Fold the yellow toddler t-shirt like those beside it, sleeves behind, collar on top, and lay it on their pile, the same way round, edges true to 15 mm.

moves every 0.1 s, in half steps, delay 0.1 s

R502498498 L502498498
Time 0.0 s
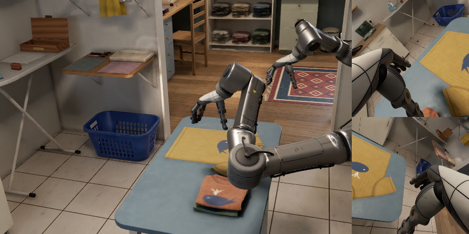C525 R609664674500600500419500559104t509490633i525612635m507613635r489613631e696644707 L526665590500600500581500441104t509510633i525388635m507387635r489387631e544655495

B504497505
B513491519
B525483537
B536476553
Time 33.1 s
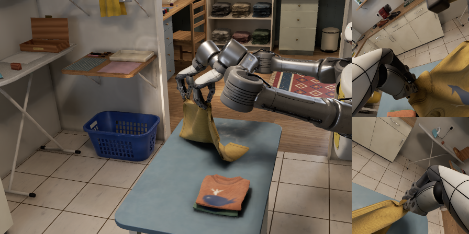C525 R504668667500600500412500548000t517540635i526554636m507555636r489551632e596647704 L521656612500600500600500506000t517460635i526447636m504447635r489449631e545608523

R504450501t505541479e498456498 L502450500t505461480e499456506
R502440498t505541479e497450495 L502442498t505461480e501452504
R502446498t505541479e497452495 L502446498t505461480e499456504
R502448498t505541479e497454495 L502448498t505461480e499458504
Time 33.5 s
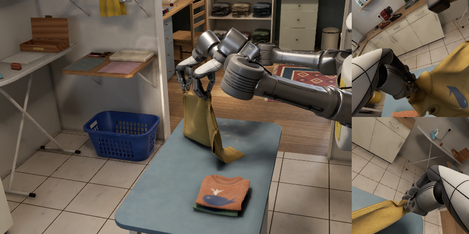C525 R504658667500600500412500548000t517540635i526554636m507555636r489551632e596638704 L521645612500600500600500506000t517460635i526447636m504447635r489449631e545599523

R502456498t505541479e496460497 L502456500t505461480e497462506
R502452500t505541479e497458495 L502454500t505461480e499460504
R502458498t505541479e498462498 L504458499t505461480e497462504
R502454500t505541479e498456498 L502452498t505461480e499458504
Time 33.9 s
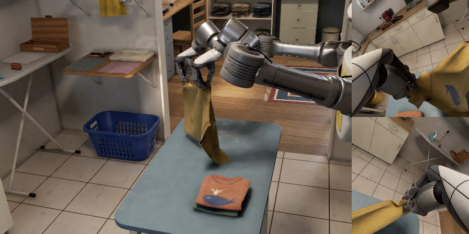C525 R504648667500600500412500548000t517540635i526554636m507555636r489551632e596629704 L521636612500600500600500506000t517460635i526447636m504447635r489449631e545590523

R502456498t505541479e498458498 L502456498t505461480e497460504
R504454499t505541479e496458497 L502456498t505461480e497460506
R504452499t505541479e497456495 L504452499t505461480e497458506
R502450500t505541479e497454495 L504450501t505461480e499456506
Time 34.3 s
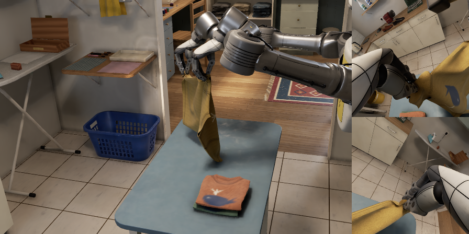C525 R504639667500600500412500548000t517540635i526554636m507555636r489551632e596619704 L521627612500600500600500506000t517460635i526447636m504447635r489449631e545581523

R502452500t505541479e497456495 L502452500t505461480e499458506
R502454498t505541479e497458495 L502456498t505461480e497460504
R502452498t505541479e497456495 L502452498t505461480e497458504
R502452498t505541479e498454498 L502452498t505461480e497458504
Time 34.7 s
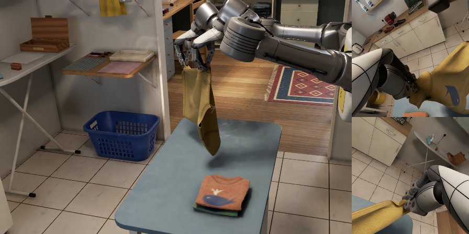C525 R504630667500600500412500548000t517540635i526554636m507555636r489551632e596610704 L521617612500600500600500506000t517460635i526447636m504447635r489449631e545571523

R504456499t505541479e498456498 L502456498t505461480e497460506
R504464499t505541479e498462498 L504464499t505461480e497464506
R502474500t505541479e498474498 L504474499t505461480e497474506
Rt505541479 L502486500t505461480
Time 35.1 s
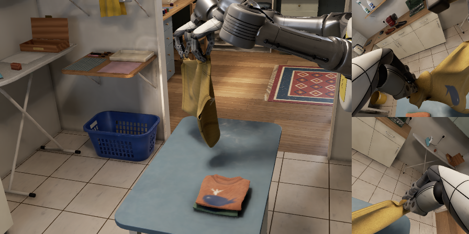C525 R504622667500600500412500548000t517540635i526554636m507555636r489551632e596601704 L521609612500600500600500506000t517460635i526447636m504447635r489449631e545562523

Rt505541479 Lt505461480
Rt505541479 Lt505461480
Rt505541479 L502496498t505461480
Rt505541479 Lt505461480
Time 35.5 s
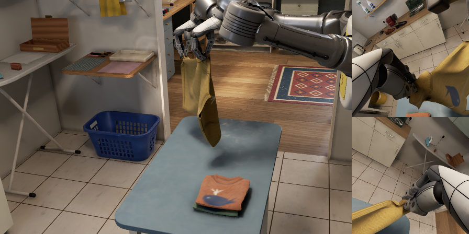C525 R503621667500600500412500548000t517540635i526554636m507555636r489551632e596599704 L521608612500600500600500506000t517460635i526447636m504447635r489449631e545560523

Rt505541479 Lt505461480
R504496499t505541479 Lt505461480
Rt505541479 Lt505461480
Rt505541479 Lt505461480
